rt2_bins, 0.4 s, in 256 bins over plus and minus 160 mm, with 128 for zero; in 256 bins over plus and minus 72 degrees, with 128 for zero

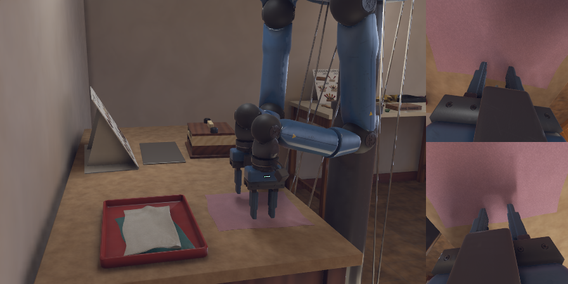R 305 81 28, 0 0 -100, 99 -14 0, 38. L 328 259 28, 0 0 -100, -99 13 0, 38. Base. Camera 745 1163 460, -29 -93 -24, -96 29 1

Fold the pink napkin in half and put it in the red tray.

0 129 128 122 128 128 128 152 129 128 123 128 128 128 152 128 128 128
